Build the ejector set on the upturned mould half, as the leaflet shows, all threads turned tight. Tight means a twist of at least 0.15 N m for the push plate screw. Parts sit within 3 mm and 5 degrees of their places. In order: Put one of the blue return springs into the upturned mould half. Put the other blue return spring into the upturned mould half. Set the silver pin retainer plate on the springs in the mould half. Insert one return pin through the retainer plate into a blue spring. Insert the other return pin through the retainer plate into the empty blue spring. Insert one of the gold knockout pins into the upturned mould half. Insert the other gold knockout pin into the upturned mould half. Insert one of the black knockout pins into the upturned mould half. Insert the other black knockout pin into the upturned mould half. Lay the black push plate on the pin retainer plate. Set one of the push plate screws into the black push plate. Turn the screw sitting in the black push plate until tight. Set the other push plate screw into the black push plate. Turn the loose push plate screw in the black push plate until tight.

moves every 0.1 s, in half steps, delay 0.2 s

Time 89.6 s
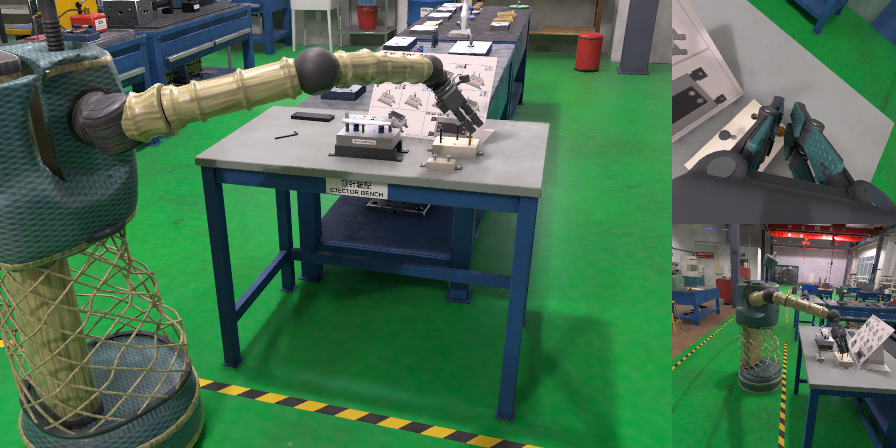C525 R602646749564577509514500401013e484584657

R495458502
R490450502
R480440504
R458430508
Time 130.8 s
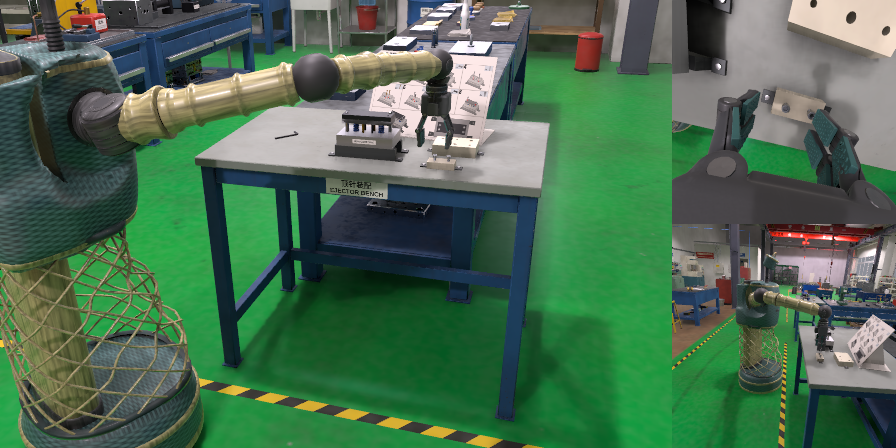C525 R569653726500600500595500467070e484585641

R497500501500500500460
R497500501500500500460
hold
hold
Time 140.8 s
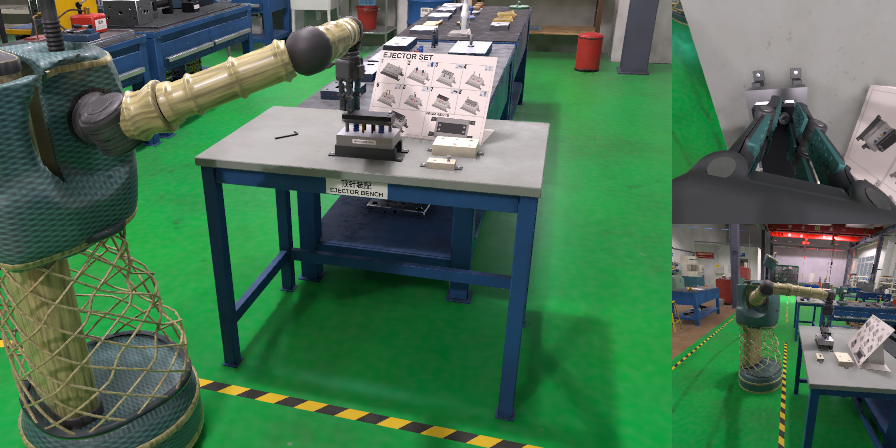C525 R506634769499600500562500578018e480571652

R493490505502494501500
R487496507504486504500
R485498508505484507500
R487500509504486506500
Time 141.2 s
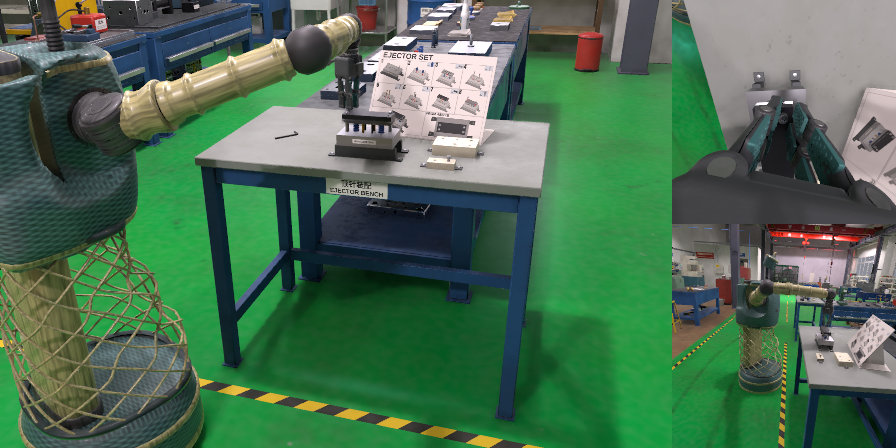C525 R505632770499600501560500580018e480570652

R491504504503492504500
R495508502
R498506499
hold
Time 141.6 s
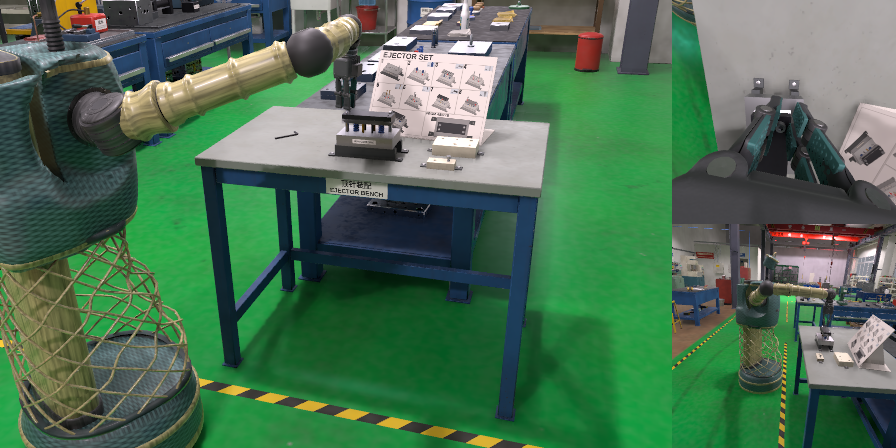C525 R502633771495600503553500585018e481572651

hold
hold
R503500504500542500482
R507500508500586500500
R509498509498602499500
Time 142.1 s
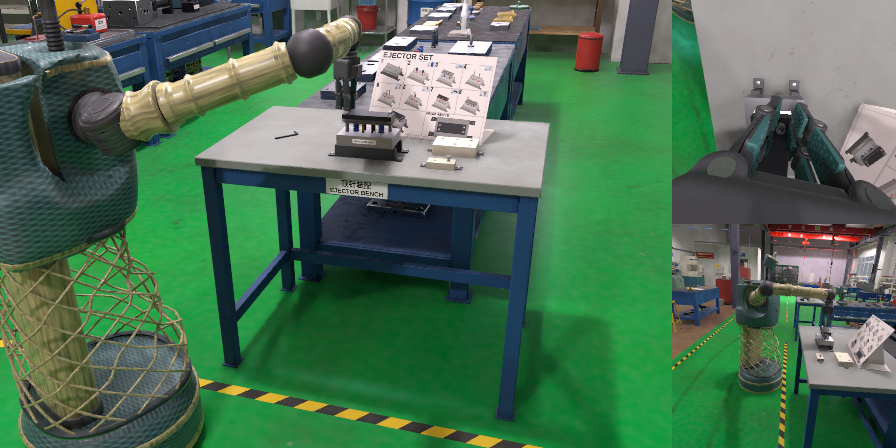C525 R502634771495600503553500585018e481572651

R510496507498602499500
R511496505500602500500
R512496504501602498500
R513496500501602498500
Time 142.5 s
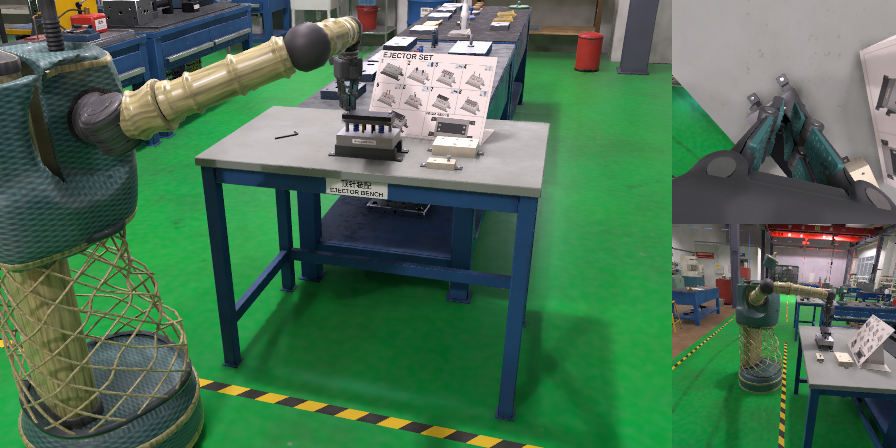C525 R504634772498600505595500531012e479568652

R513496497498604499500
R511496496498602499500e490476506
R510496494499602497500e490476506
R509496491499602497500
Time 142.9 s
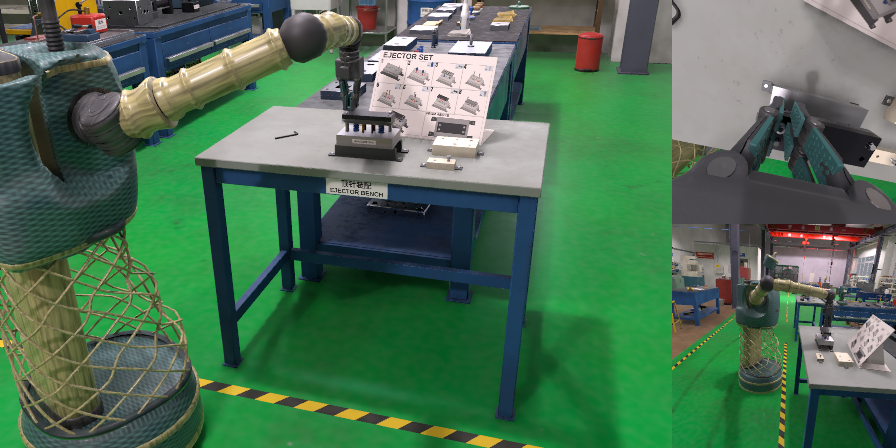C525 R507634772502600505590501456012e477562653

R507496490499604497500
R505496489499604497500
R503496490498590499500
R503494495500550500500
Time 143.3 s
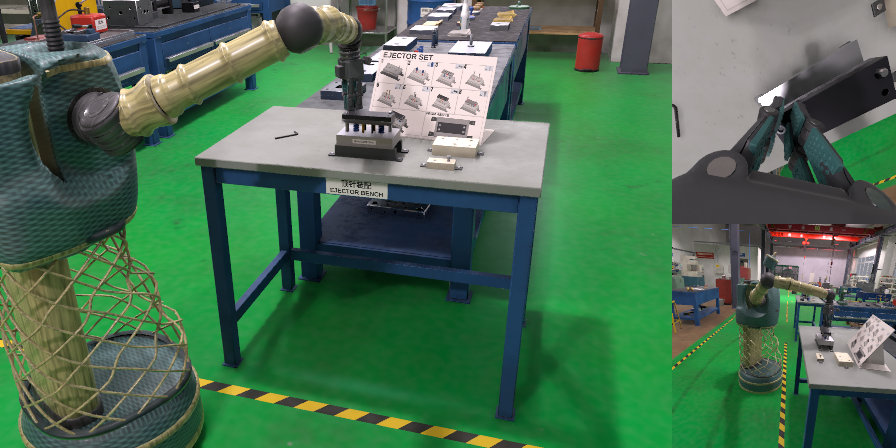C525 R508634770505600502533500406012e475557654

hold
hold
R502494505500458500510
R501496512500414500506
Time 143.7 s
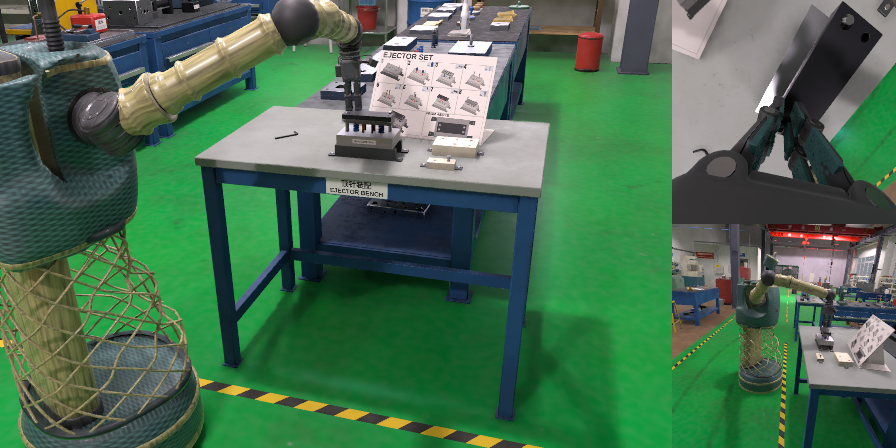C525 R509634769506600500492500400012e473553656

R498496513501396498500
R492500512501396498500
R490498511500396500500
R489500508500398500500
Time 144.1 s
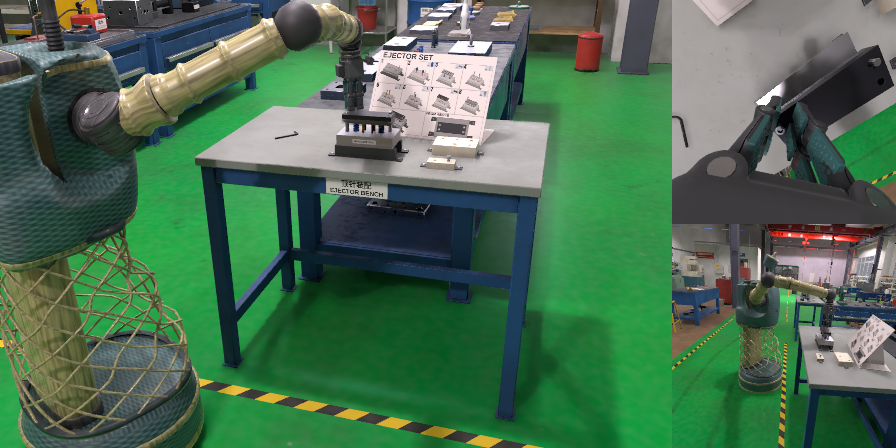C525 R509634770506600502541500409018e475557654

R487500507500398500500
R487500505500398500500
R487498505500396500500
R487500500499396502500
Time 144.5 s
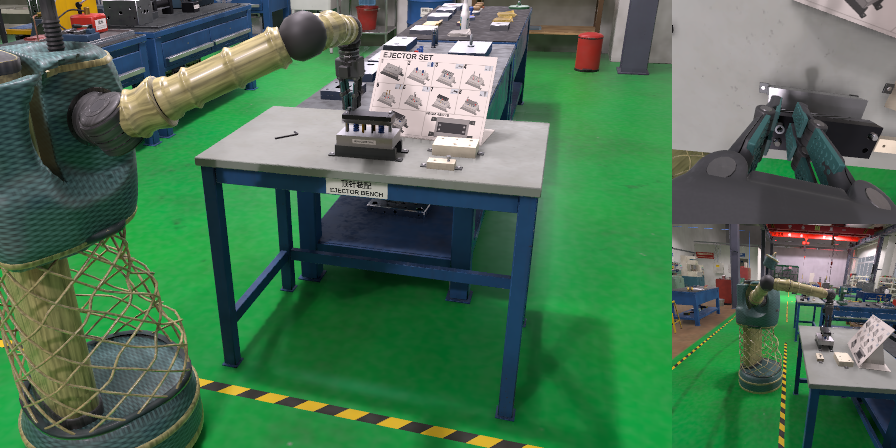C525 R507634772503600505593500463018e477563653

R488500496499398502500
R487500494502398501500
R487500494502396501500
R490500493500410500500
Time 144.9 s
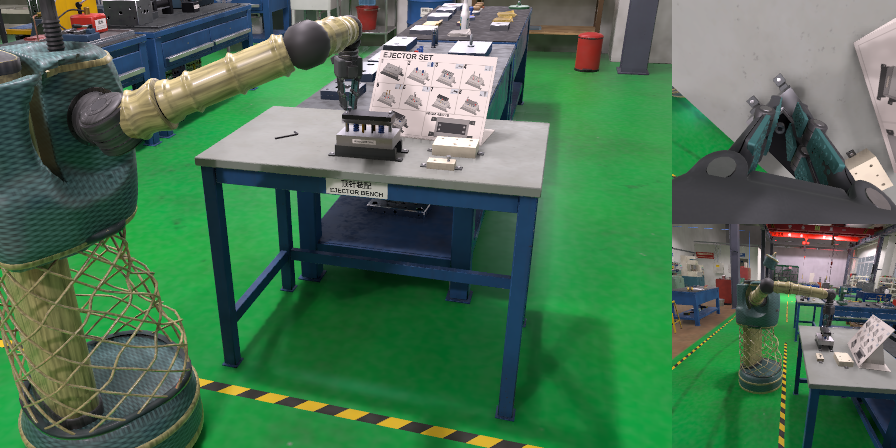C525 R504634772498600505592500539018e479568652

R495500497500450500500
R497498501500484500500
hold
hold
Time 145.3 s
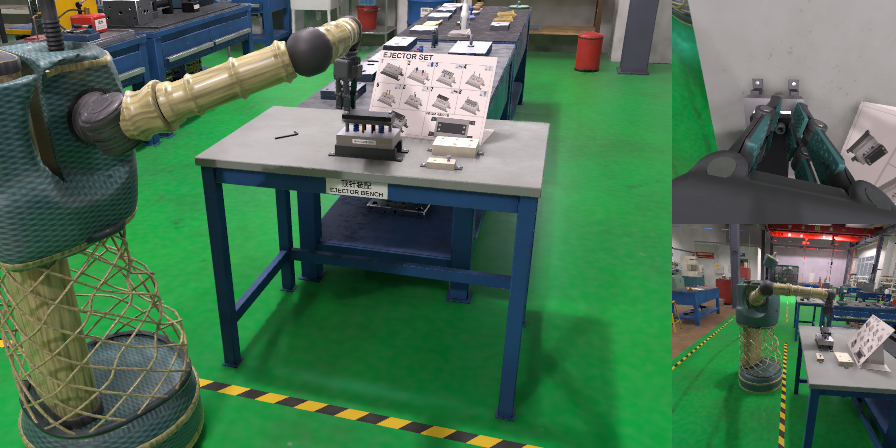C525 R502634771495600504553500585018e481571651

R503500504500544500482e501502503
R507500508500586500500
R510498507500602500500
R512498508498604499500
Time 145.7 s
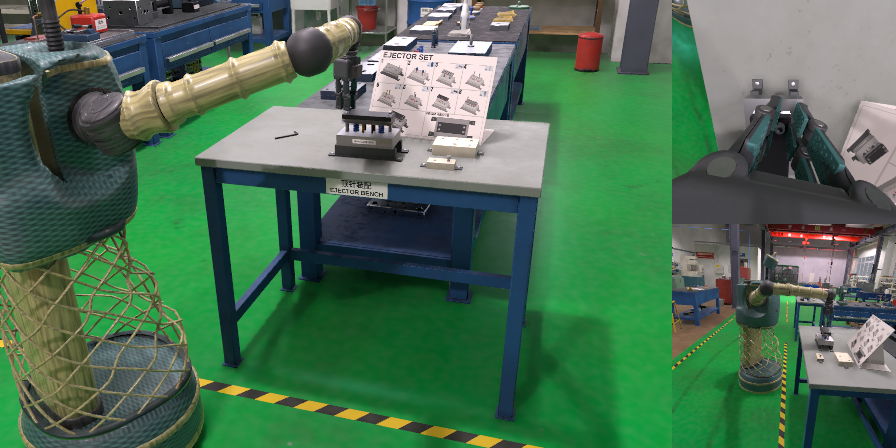C525 R503634771495600504563500578016e481571651

R513498504498604499500
R513498502501602498500
R513498500501602498500
R513498497499604497500
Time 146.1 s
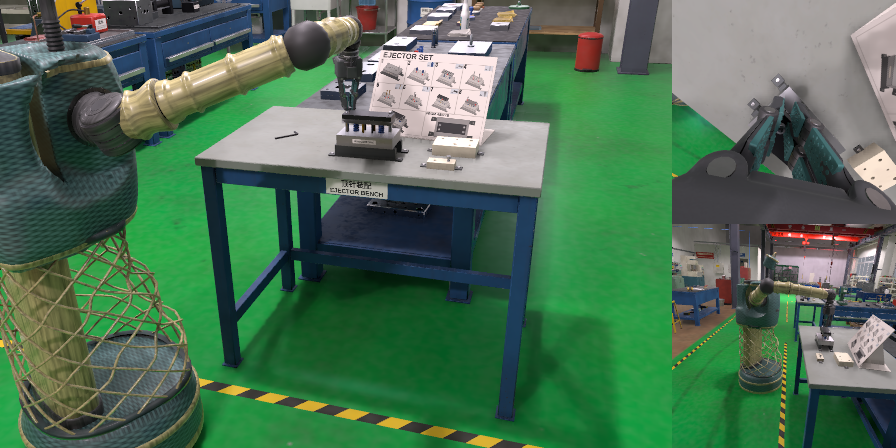C525 R505634772499600506599501512012e479567652

R512496495498602499500
R510496494498602499500
R509496491499602497500
R507496490499602497500
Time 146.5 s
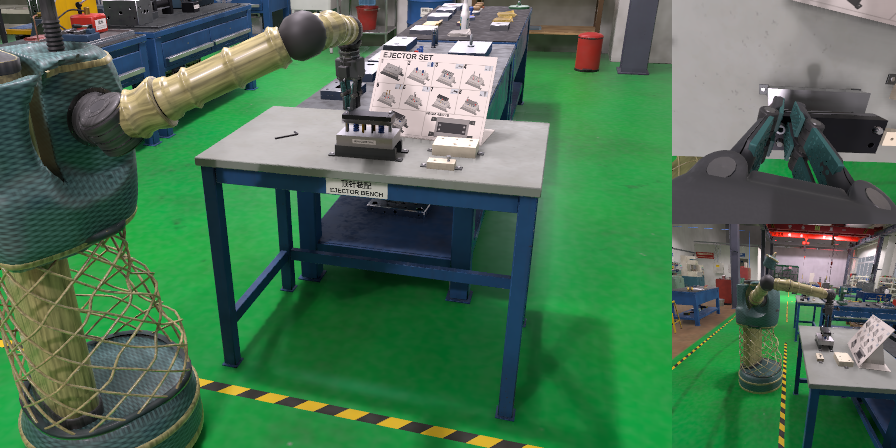C525 R507634772503600505580501439012e477561653

R505496489498602499500
R503496490498590499500
R501496494499552497500
hold
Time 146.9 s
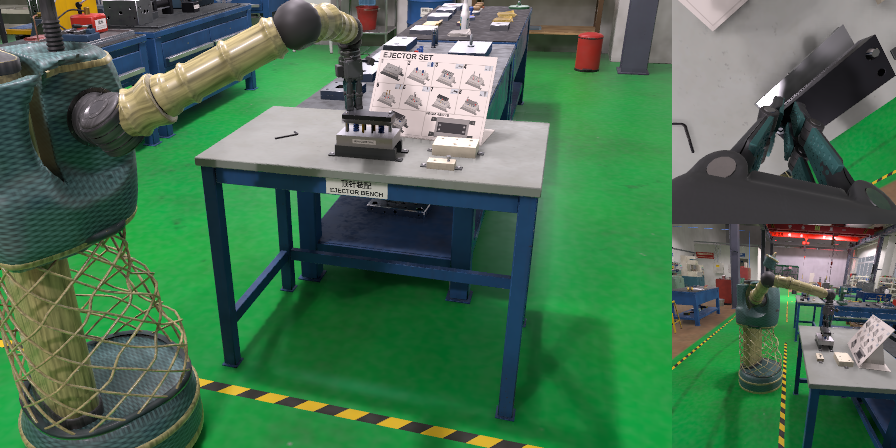C525 R509634769505600501515500401012e474555655

R502496501500502500500
hold
hold
R501496507500456500510
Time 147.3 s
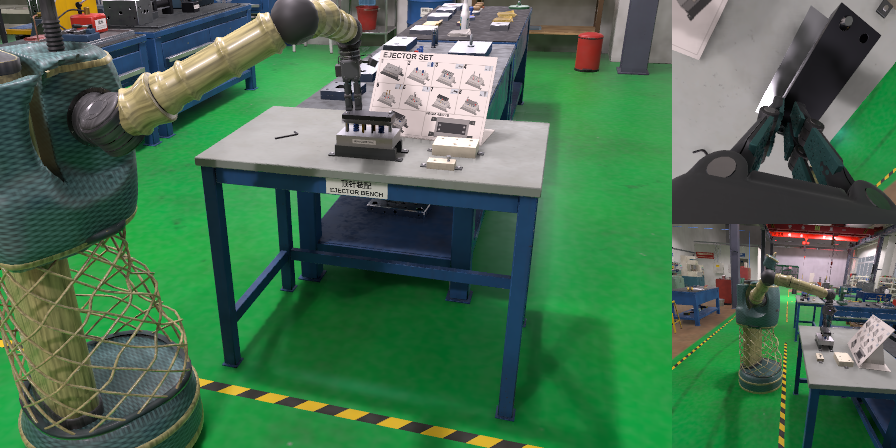C525 R509634769506600499492500400012e473553656

R501496512500414500506
R498496513501398498500
R492500512501396498500
R489500513500396500500e516536490
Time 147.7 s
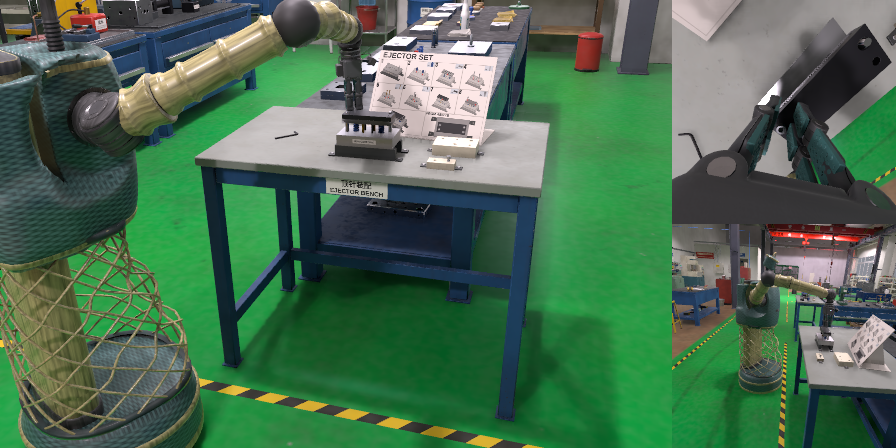C525 R509634770506600502532500405019e475557655

R488500510499396502500
R488500505499398502500
R487500503502398501500
R486500502502398501500
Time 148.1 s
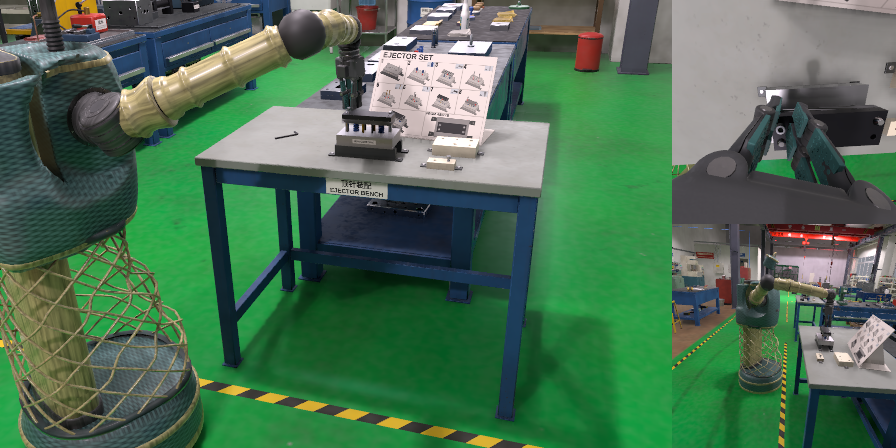C525 R507634772503600505589500455018e478563653

R487500500500398500500
R487498498500396500500
R487500496500398500500
R487500494500398500500
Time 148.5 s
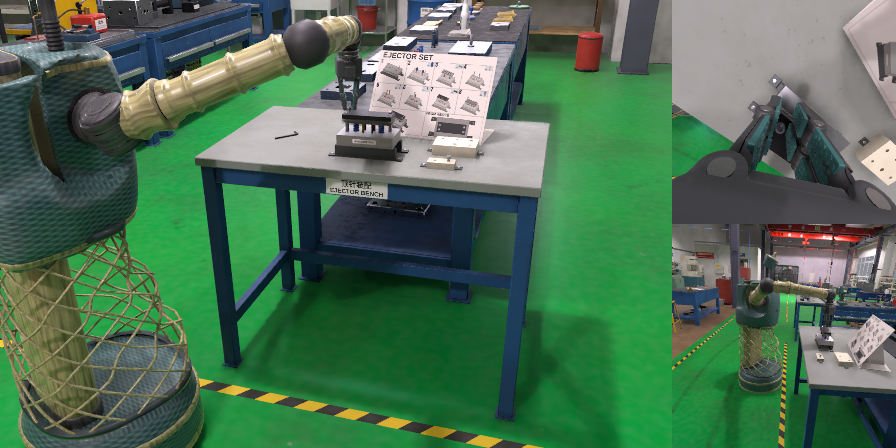C525 R505634772499600506598500521018e479567652

R490500493500410500500
R495500497499448502500
R498498499
R499498502500498500500
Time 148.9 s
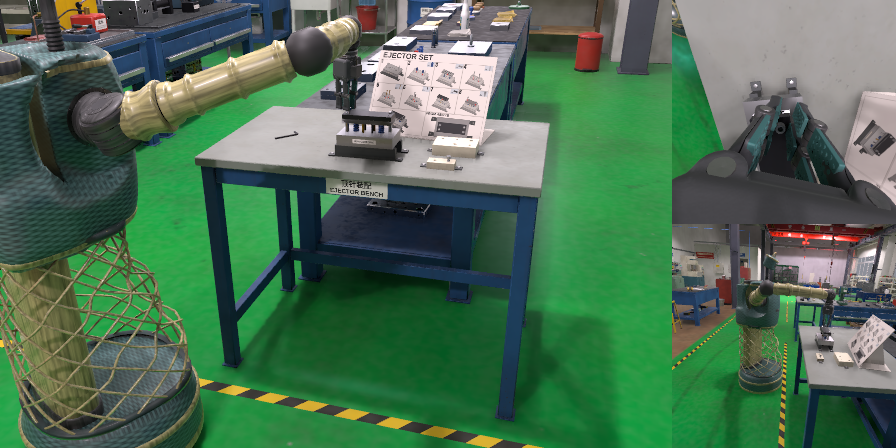C525 R503634771495600504559500581018e480571651

hold
R500500500500514500482
R504500504500552500500
R507500508500586500500
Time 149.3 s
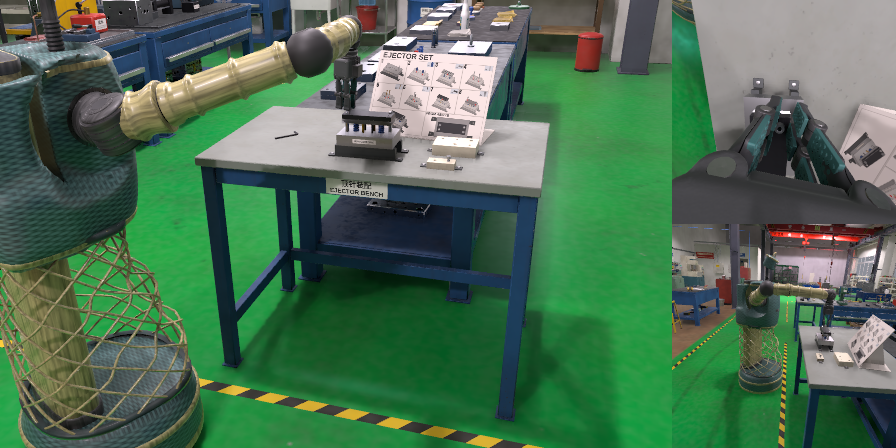C525 R502634771495600503552500585018e481572652

R511500510500602500500
R512500508499604497500e493482501
R513500504499604497500
R513500502501604498500
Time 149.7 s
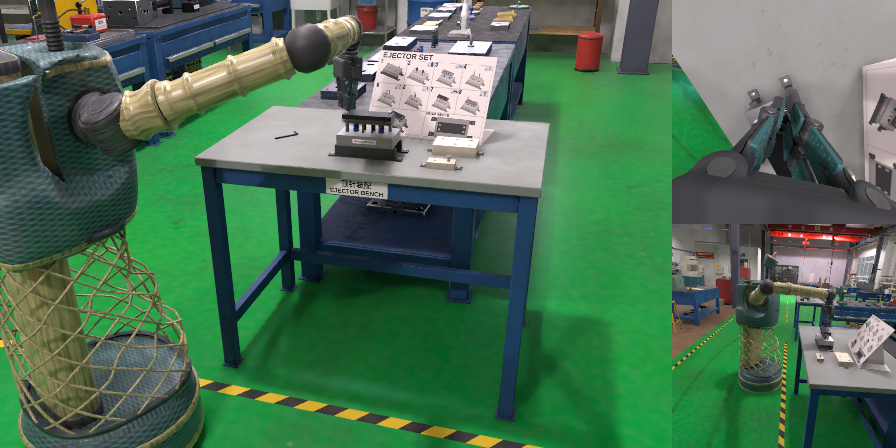C525 R504634772496600505589501546011e480569652

R513500500501604498500
R513500497500604500500
R512500495500604500500
R510498494499602497500
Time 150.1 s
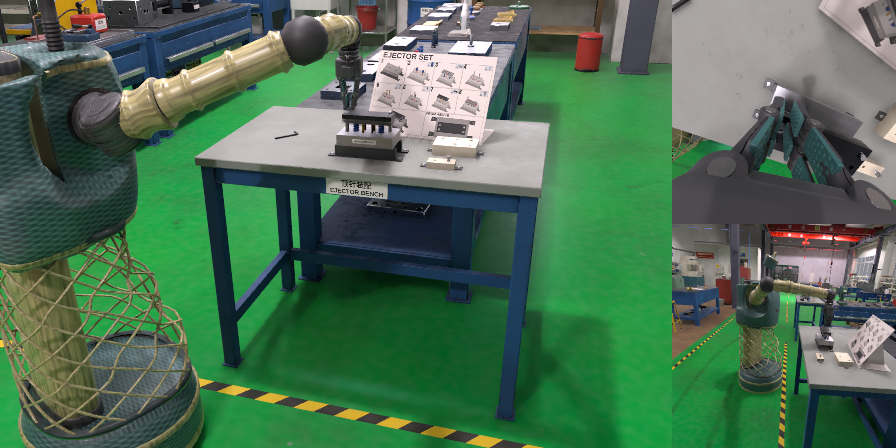C525 R506634772502600506596500470011e478564653

R509498491499602497500
R507498490498604499500
R505498489498604499500
R502498492499584497500
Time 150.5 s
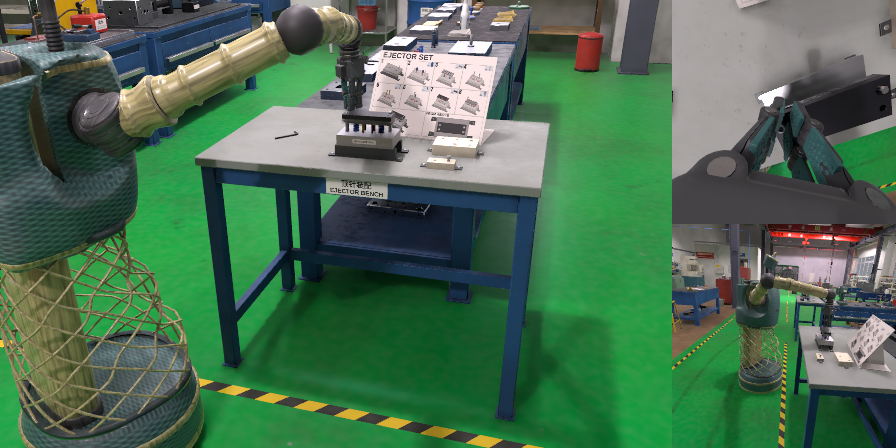C525 R508634771505600503548500412011e475558654

R502498496499542497500
R502498501500512500500
hold
hold
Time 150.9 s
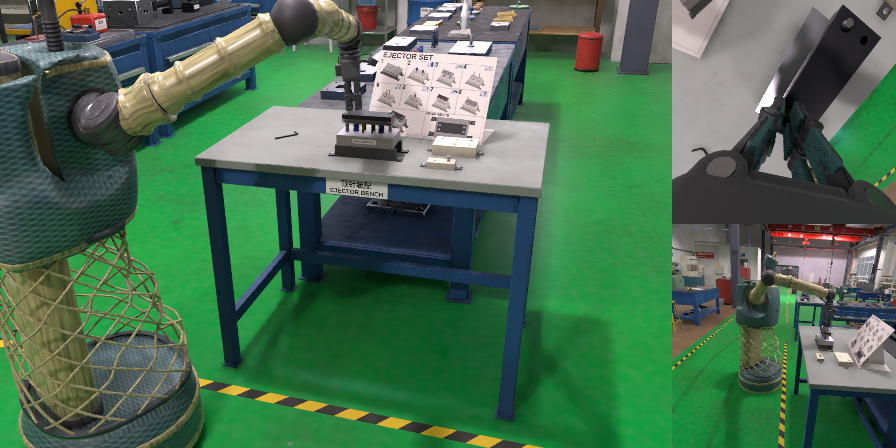C525 R509634769506600499492500400011e473553656

R501498507501456498510
R501498512501414498507
R498500513500398500500
R494500513500396500500
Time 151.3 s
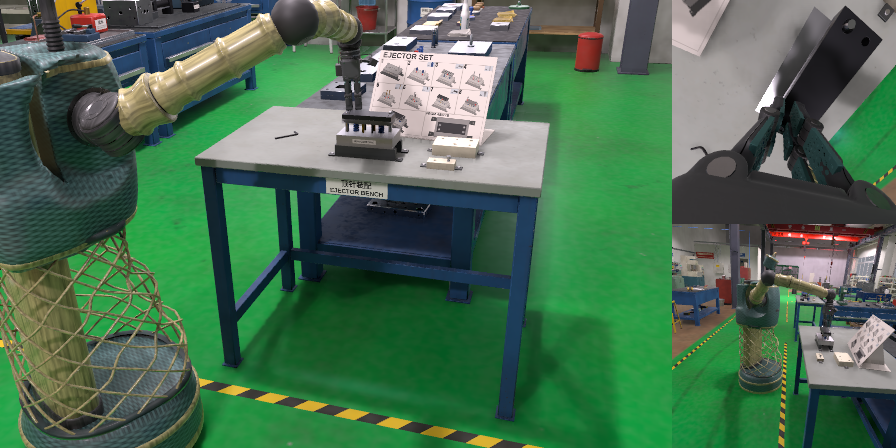C525 R509634769506600500504500400014e473554656

R489500513502396501500
R487500507500398500500
R488500505500398500500
R487500505502396501500
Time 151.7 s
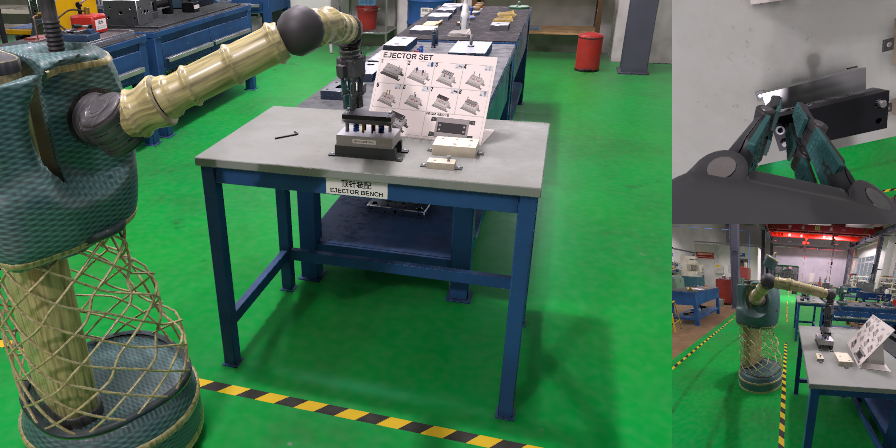C525 R508634772504600505579500438018e477561654

R487500505502398501500
R487500500500398500500e512530495
R487498498500398500500e511530496
R487500494500396500500
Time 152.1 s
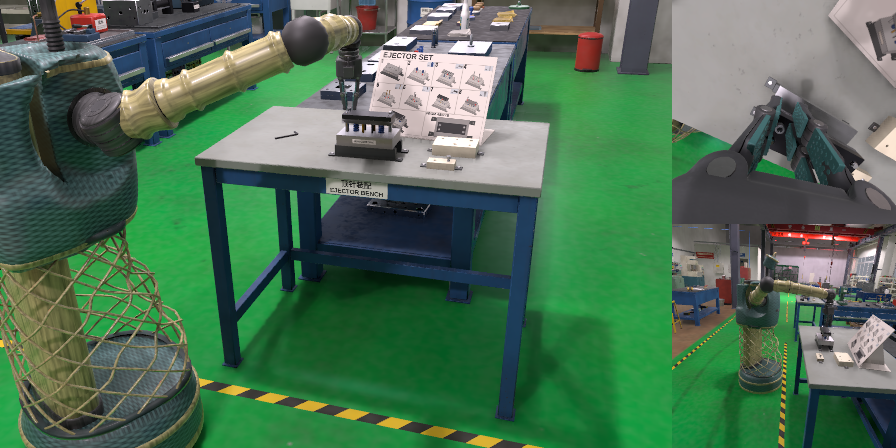C525 R505634773499600506599500511018e479567652

R488500492500396500500
R490500493500410500500
R495498497500448500500
hold
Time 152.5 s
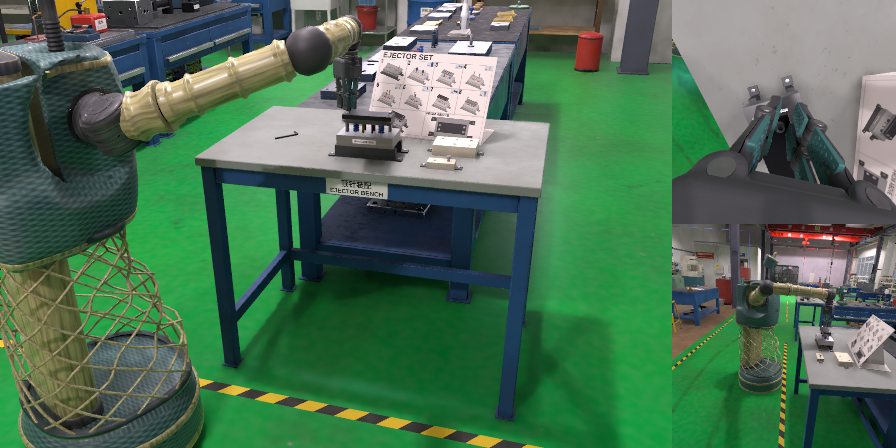C525 R503634771495600504564500577018e481572651

hold
R502500505499544502482
R507500508500586500500
R510500507498602499500
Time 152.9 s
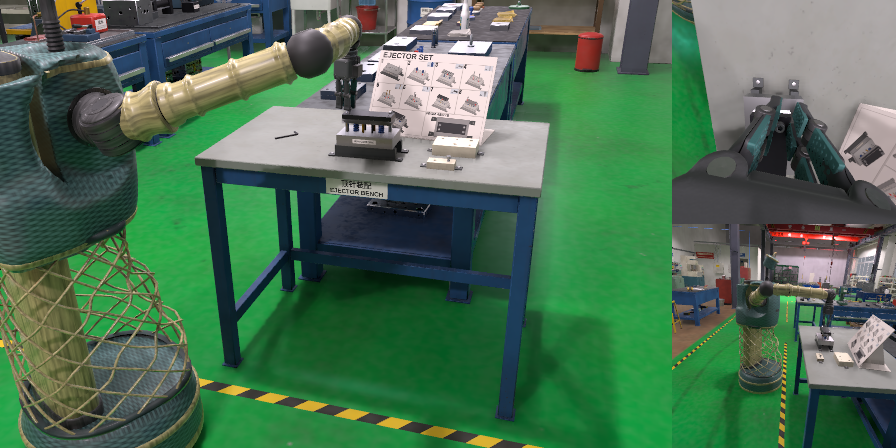C525 R503634771495600504556500583018e480572652

R512498508500604500500
R513498506501604498500
R512498504499602497500
R513498502498602499500e493480505
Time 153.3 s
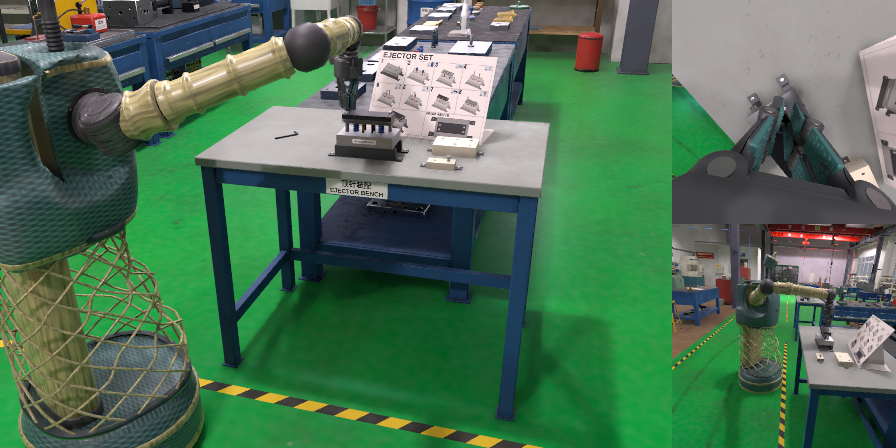C525 R504634772497600506595501531012e479568652

R513498497501602498500
R512498495501602498500
R510498494499604497500
R508498493498604499500
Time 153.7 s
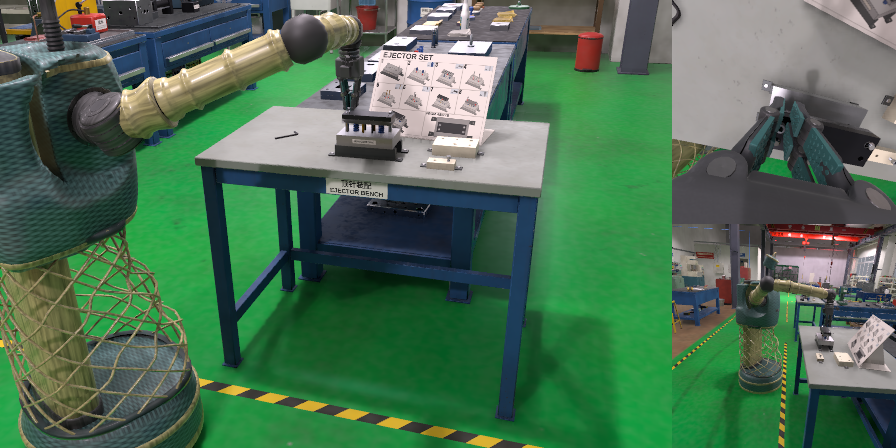C525 R507634772502600505590500456011e477563653

R506498492499602497500
R505498489499602497500
R503498490500590500500
R502498496500552500500
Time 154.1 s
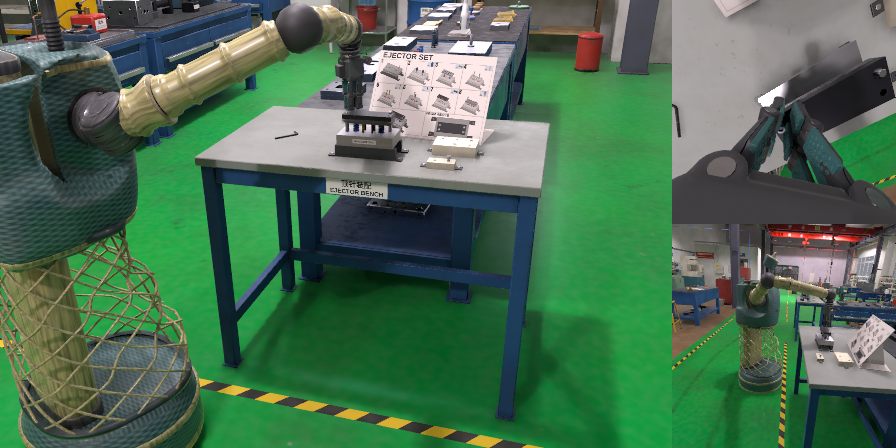C525 R509634770505600502533500406011e475557655

hold
hold
R501498507501456498510
R500498513501414498507
